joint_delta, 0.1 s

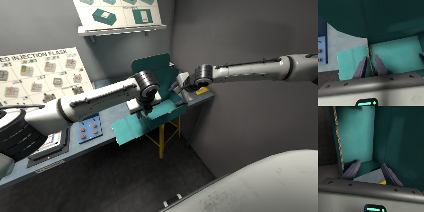R joints 112 63 -123 114 61 -50 -29, 561 -295 861, 60 5 -80, 80 3 60, 80. L joints 83 -5 -86 79 59 -93 89, 512 -89 843, 39 5 -92, 12 -99 0, 31. Torso joints 279. Base. Head -22 44. Camera 146 -31 1252, 67 -27 -69, -38 -93 0

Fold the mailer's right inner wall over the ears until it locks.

R513507513482580488497499 L521504520520516471504502 B500500500
